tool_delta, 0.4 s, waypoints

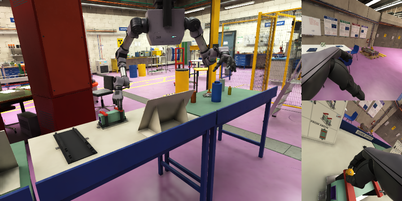R -256 441 1341, 0 100 0, 3 0 -100, 17, tips 14 29 124, 22 62 125, 5 60 125, -12 42 56, -28 39 52. L 437 141 1128, -58 66 -48, -44 24 87, 96, tips 15 12 123, 26 -105 124, 5 -106 125, -16 -106 122, -40 -102 103. Base. Camera 569, -1 28 96, 100 4 0

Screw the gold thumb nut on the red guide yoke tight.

R501500500499501578486t505531487i499482493m500483492r500499501l500500500 L500500500501501501500t500500500i500500500m500500500l500500500 B500500500
